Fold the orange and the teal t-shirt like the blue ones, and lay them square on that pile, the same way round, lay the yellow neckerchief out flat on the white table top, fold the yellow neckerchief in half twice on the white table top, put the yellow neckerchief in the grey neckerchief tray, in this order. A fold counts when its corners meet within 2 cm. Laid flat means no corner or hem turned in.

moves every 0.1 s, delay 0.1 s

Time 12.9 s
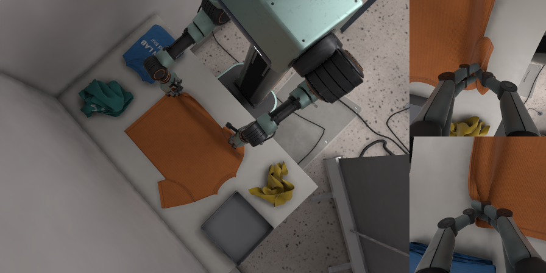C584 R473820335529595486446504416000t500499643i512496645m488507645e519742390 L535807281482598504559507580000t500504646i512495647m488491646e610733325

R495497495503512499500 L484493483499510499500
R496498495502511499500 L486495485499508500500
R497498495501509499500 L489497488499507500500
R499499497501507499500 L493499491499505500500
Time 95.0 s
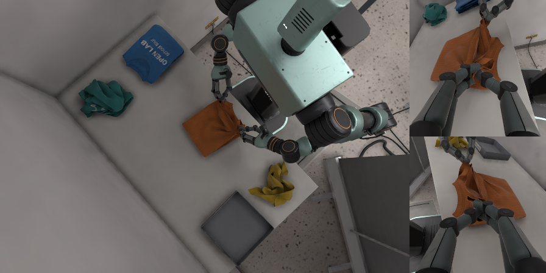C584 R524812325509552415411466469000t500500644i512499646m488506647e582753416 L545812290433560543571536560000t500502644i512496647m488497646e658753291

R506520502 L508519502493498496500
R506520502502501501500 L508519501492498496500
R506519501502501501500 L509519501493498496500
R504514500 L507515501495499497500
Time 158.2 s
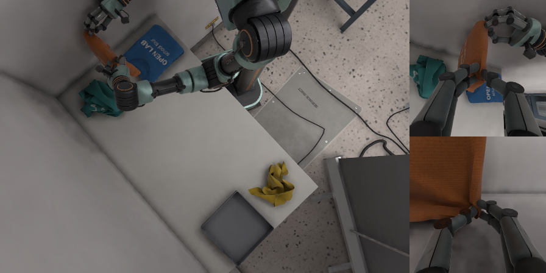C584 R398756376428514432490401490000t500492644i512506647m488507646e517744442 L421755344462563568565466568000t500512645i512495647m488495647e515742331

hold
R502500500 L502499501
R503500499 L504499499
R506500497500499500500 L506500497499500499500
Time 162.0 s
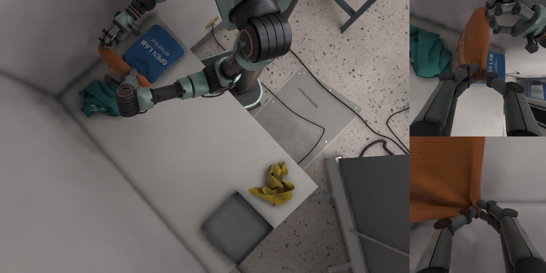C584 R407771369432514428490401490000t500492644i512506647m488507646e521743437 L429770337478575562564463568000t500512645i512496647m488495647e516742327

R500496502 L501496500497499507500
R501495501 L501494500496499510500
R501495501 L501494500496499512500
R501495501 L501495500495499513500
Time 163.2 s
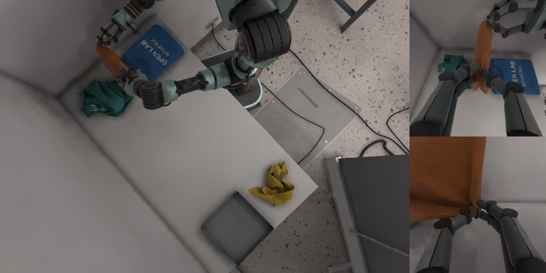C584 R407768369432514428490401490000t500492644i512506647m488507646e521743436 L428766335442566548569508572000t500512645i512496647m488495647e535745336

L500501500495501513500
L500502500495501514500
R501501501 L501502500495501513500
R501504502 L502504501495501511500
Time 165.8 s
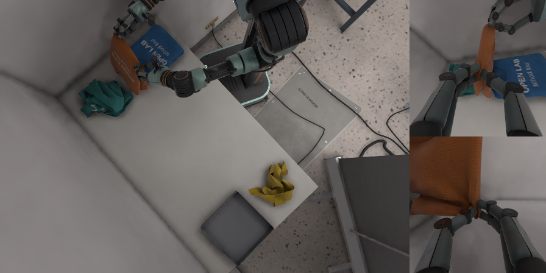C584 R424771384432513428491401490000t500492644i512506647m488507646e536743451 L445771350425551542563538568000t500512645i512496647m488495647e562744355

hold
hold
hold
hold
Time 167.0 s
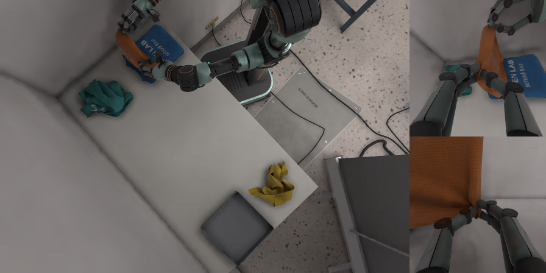C584 R424773384432514428490401490000t500492644i512506647m488507646e537744452 L445772350425551542563537568000t500512645i512496647m488495647e564745354

L504497504
hold
hold
hold
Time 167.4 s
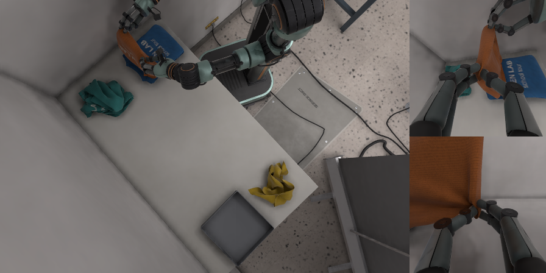C584 R425772386432514428490401490000t500492644i512506647m488507646e538744452 L446771352425551542563538568000t500512645i512496647m488495647e564745355

hold
hold
hold
hold
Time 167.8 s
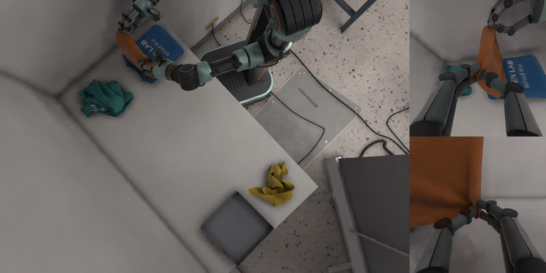C584 R425773385432514428490401490000t500492644i512506647m488507646e537744452 L446772351425551542563537568000t500512645i512496647m488495647e564745354

hold
hold
hold
R501494500e500496500 L501495500e500496500
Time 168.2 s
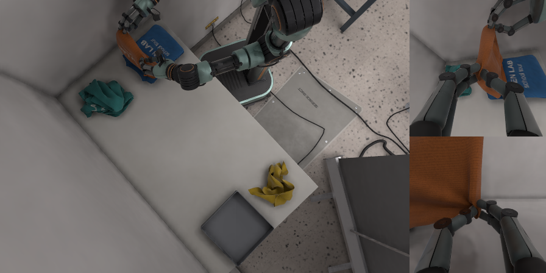C584 R425773385432514428490401490000t500492644i512506647m488507646e537744452 L446772351425551542563537568000t500512645i512496647m488495647e564745354

R501488501e500489500 L502488500e500489500
R501483501e500484500 L502483500e500484500
R501486501e499486500 L502485500e500485500
R501492500
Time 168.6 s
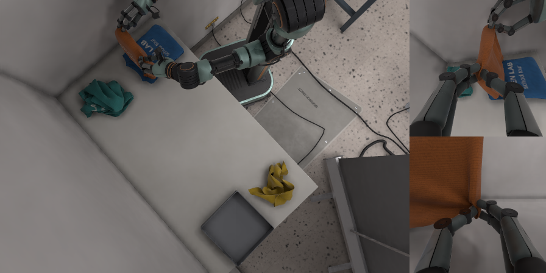C584 R425768385432514428490401490000t500492644i512506647m488507646e537740452 L446767351425551542563538568000t500512645i512496647m488495647e564741354

hold
hold
hold
hold
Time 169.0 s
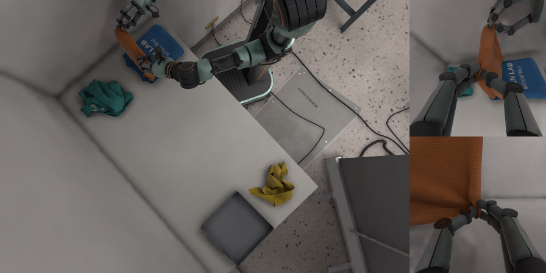C584 R425767385432514428490401490000t500492644i512506647m488507646e537738452 L446766351425551542563537568000t500512645i512496647m488495647e564739354

hold
hold
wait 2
B502501500
R501499501 B512506500
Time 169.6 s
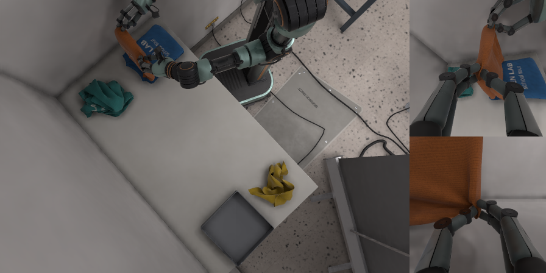C584 R425767385432514428490401490000t500492644i512506647m488507646e537738452 L446766351425551542563537568000t500512645i512496647m488495647e564739354

B527513500
B540520500
B544523500
B543523502
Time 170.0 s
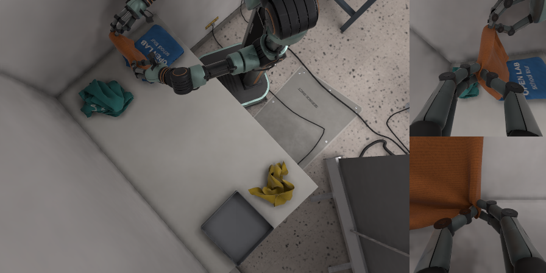C584 R417766378432514428490401490000t500492644i512506647m488507646e531738446 L438766344425551542564538567000t500512645i512496647m488495647e557739348

B538520504
B522512501
hold
hold
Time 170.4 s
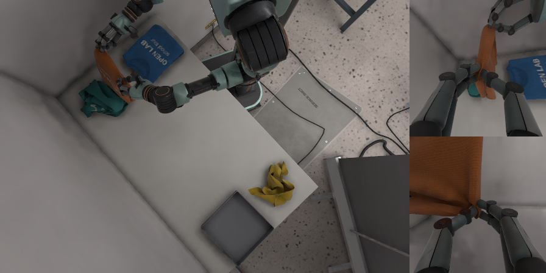C584 R406767366433514428490401490000t500492644i512506647m488507646e520738436 L427766332425551542563537568000t500512645i512496647m488495647e547739340

hold
hold
hold
hold
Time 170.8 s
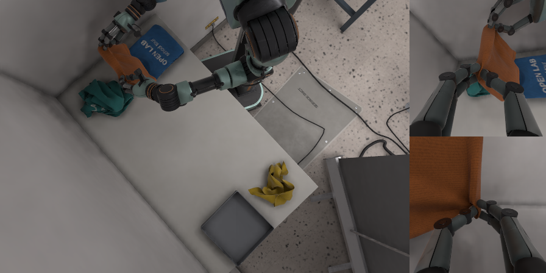C584 R408767365432514428490401489000t500492644i512506647m488507646e520738434 L429767331425551542563537568000t500512645i512496647m488495647e547739336

hold
hold
hold
hold
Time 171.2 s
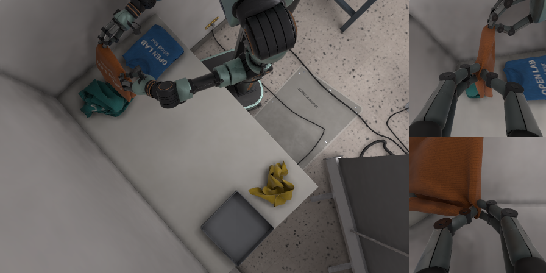C584 R408767368432514428490401490000t500492644i512506647m488507646e521738435 L429766334425551542563538568000t500512645i512496647m488495647e548739338

L500500500
hold
hold
R501500503
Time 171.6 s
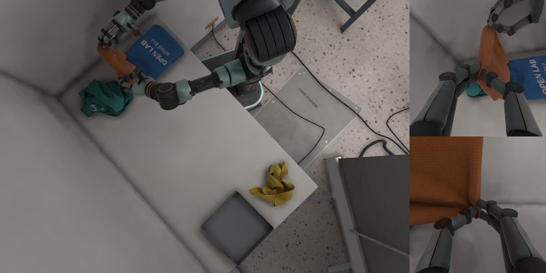C584 R408767367432514428490401490000t500492644i512506647m488507646e521738435 L429766334425551542563537568000t500512645i512496647m488495647e548739338

hold
hold
R501502502 L501501501
R501508503e497510498 L501508502e498510495
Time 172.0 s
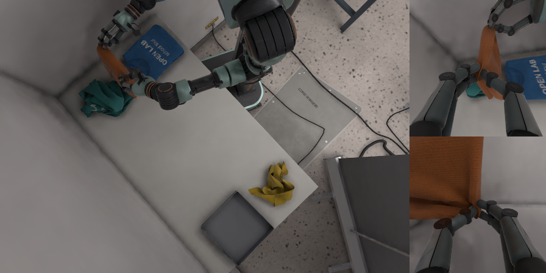C584 R408767367432514428490401490000t500492644i512506647m488507646e521738436 L429766333425551542563537568000t500512645i512496647m488495647e548739338

R501517502e497519497 L501517502e498519495
R500524501e497524497 L501524501e498524495
R500524501e496523497 L501524501e498523495
R501522502e497523498 L501521501e498523495
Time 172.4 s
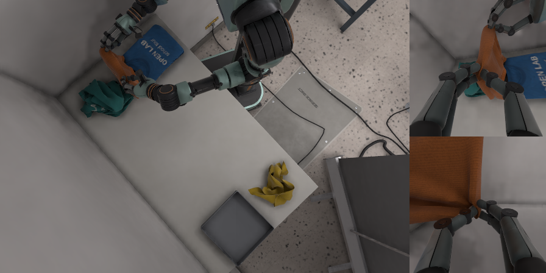C584 R408775367432514428490401490000t500492644i512506647m488507646e521744436 L429774334425551542563537568000t500512645i512496647m488495647e548745338

R501514502e498519497 L501514502e498520496
R501506502
L501500501
hold
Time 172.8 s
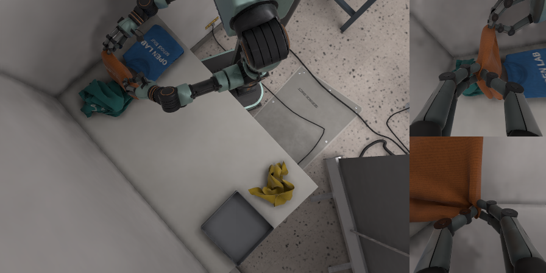C584 R408780368432514428490401490000t500492644i512506647m488507646e521751436 L429779334425551542563537568000t500512645i512496647m488495647e547752338

hold
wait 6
B498499500
B489495500
R501499502 B475488500
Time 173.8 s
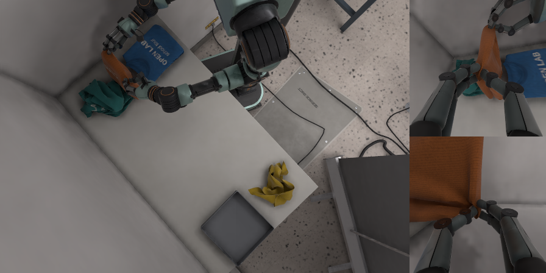C584 R408780368432514428490401490000t500492644i512506647m488507646e521751436 L429779334425551542563537568000t500512645i512496647m488495647e548752338

B461482500
B456480501
B460480505
B474486503
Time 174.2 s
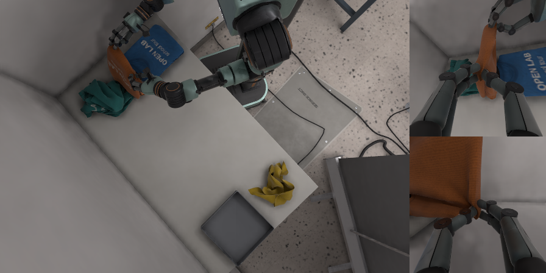C584 R416780375432515428489401489000t500492644i512506647m488507646e533751447 L437780341425551543564536568000t500512645i512496647m488495647e559751351

hold
hold
hold
hold
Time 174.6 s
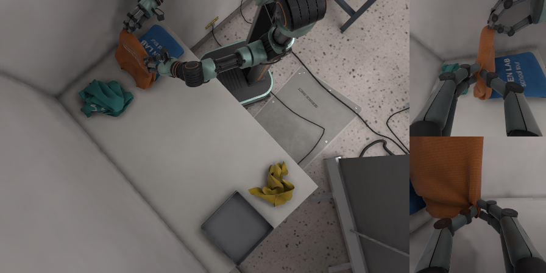C584 R426779386432513428491401491000t500492644i512506647m488507646e536751450 L447778353424551541563539568000t500512645i512496647m488495647e563752352

hold
hold
hold
hold
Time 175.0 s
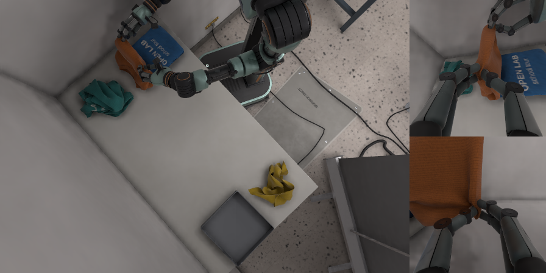C584 R423780382432514428490401490000t500492644i512506647m488507646e536751450 L444779348425551542563537568000t500512645i512496647m488495647e562752352

hold
hold
B500500500
hold
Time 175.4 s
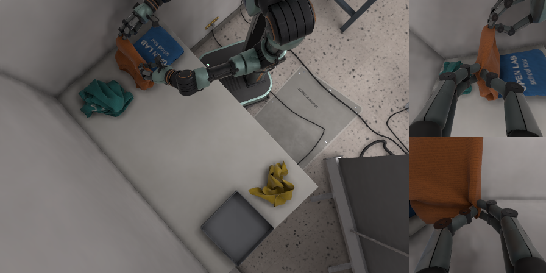C584 R423780382432514428490401490000t500492644i512506647m488507646e535751450 L443779348425551542563537568000t500512645i512496647m488495647e562752352

hold
hold
hold
hold
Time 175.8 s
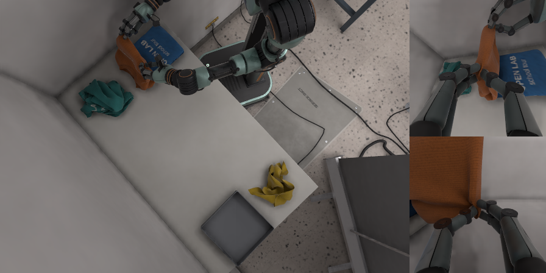C584 R424780383432514428490401490000t500492644i512506647m488507646e536751450 L444779349425551542563538568000t500512645i512496647m488495647e562752352

hold
hold
hold
hold
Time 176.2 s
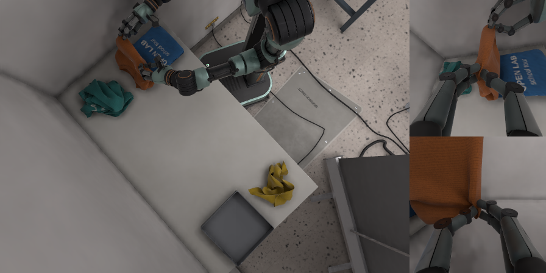C584 R423780383432514428490401490000t500492644i512506647m488507646e535751450 L444779349425551542563537568000t500512645i512496647m488495647e562752352

hold
hold
R501500501 L501500501
R502501502 L502501502501500500500
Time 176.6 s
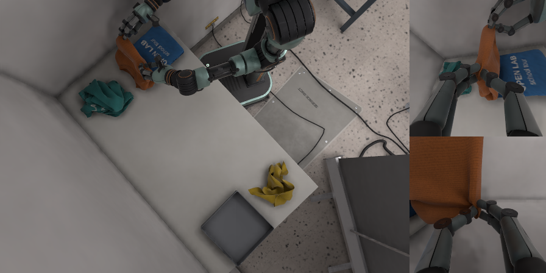C584 R423780383432514428490401490000t500492644i512506647m488507646e535751450 L444779349425551542563537568000t500512645i512496647m488495647e562752352

R503503503500501500500 L504503504502500499500
R503505504501501500500 L506505505502500499500
R504507505501501499500 L507508507503501499500
R505509506502502499500 L508510508504501499500
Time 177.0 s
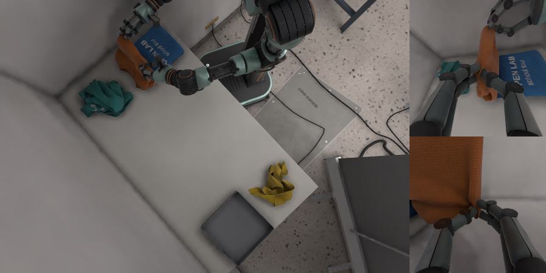C584 R424782384432515429490401489000t500492644i512506647m488507646e536751450 L445781350425551543564535568000t500512645i512496647m488495647e563752353

R505510506502502499500 L509511509505501498500
R505510506501502499500 L509510509505501498500
R506510506501502499500 L508510509504501499500
R506511507502502499500 L508510509504500499500
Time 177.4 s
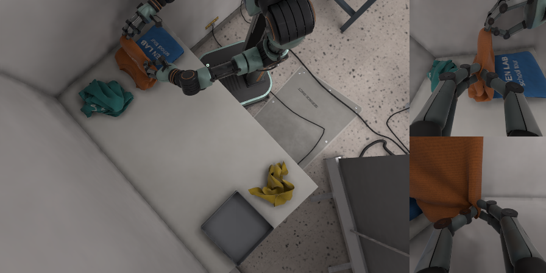C584 R425786386430517431488402488000t500492644i512506647m488507646e537751451 L448785354427550547565529570000t500512645i512497647m488495647e565752353

R505510507 L509511509504500498500
R505510506501502499500 L509510509505501498500
R505508505501502499500 L507509507504501499500
R504506504 L506507505503501499500
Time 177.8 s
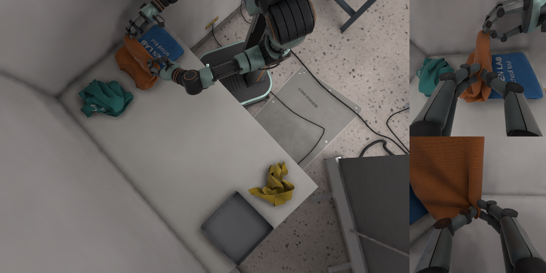C584 R427791389429520433486402486000t500492644i512506647m488507646e539750452 L451790358429548551566524571000t500512645i512497647m488495647e566751355

R502504503501501500500 L505504504
R502503502 L504503503
L502501501501500500500
hold
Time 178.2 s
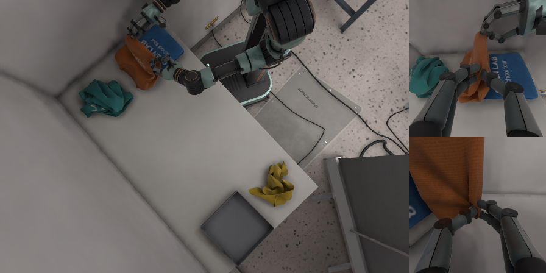C584 R428793390428521434486402485000t500492644i512506647m488507646e540750453 L452792359430548553567521571000t500512645i512497647m488495647e567751355

hold
hold
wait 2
B499499500
B497499500
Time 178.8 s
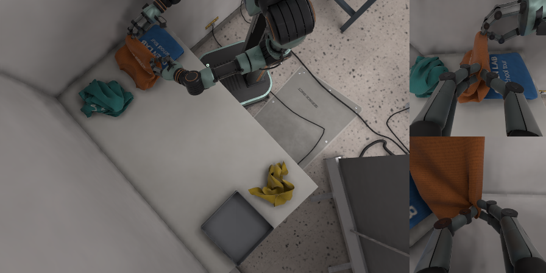C584 R428793390428521434485402485000t500492644i512506647m488507646e540750453 L452793359430547553567520571000t500512645i512497647m488495647e567751355

B495498500
L502498501 B494498500
B493497500
B492496500
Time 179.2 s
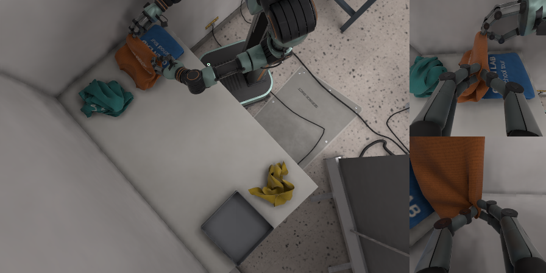C584 R430793391428521434485402485000t500492644i512506647m488507646e541750454 L454792361430547553567520571000t500512645i512497647m488495647e569751356

B491496500
B491496500
B490496500
B490496500
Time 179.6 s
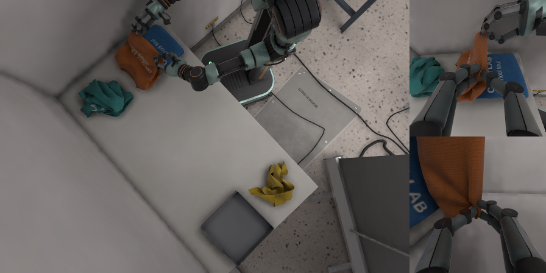C584 R433793394428521434485402485000t500492644i512506647m488507646e544750456 L457792364430547553567520571000t500512645i512497647m488495647e571751359

B490496500
B491496499
B491496499
B492496500
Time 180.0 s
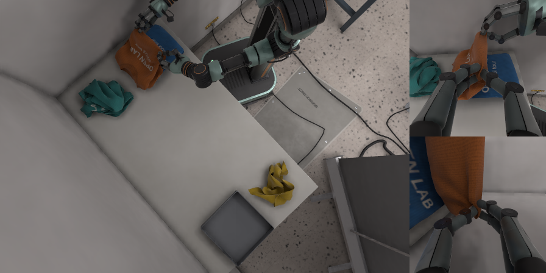C584 R436793397428521434485402485000t500492644i512506647m488507646e547750459 L460792367430547553567520571000t500512645i512497647m488495647e575751362

B493497500
B494497500
B495498500
hold
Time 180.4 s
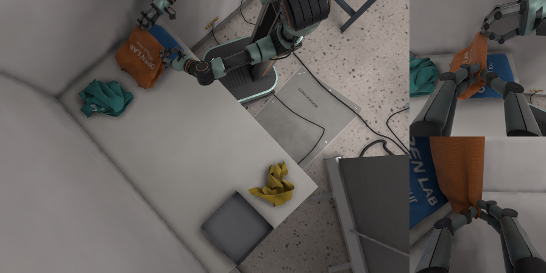C584 R438793399428521434485402485000t500492644i512506647m488507646e550750462 L462792369430547553567520571000t500512645i512497647m488495647e577751364

B499500500
hold
hold
hold
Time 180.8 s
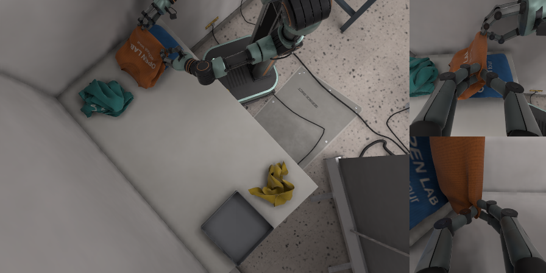C584 R439793399428521434485402485000t500492644i512506647m488507646e550750462 L463792369430547553567520571000t500512645i512497647m488495647e578751364

hold
hold
hold
L501499500
hold
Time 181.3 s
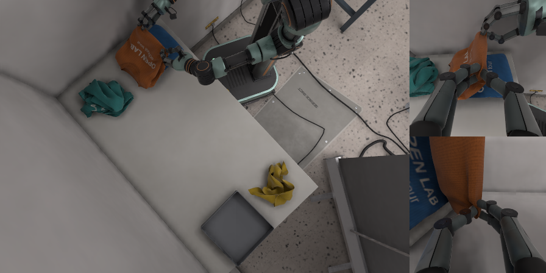C584 R439793399428521434485402485000t500492644i512506647m488507646e550750462 L463792369430547553567520571000t500512645i512497647m488495647e578751364

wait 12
R501500501 L501500501
R502501501 L502501502501500499500
R502502503501500499500 L504503503503500497500
R503504504502500498500 L505504505504500496500
R504506505503501498500 L506506506505500495500
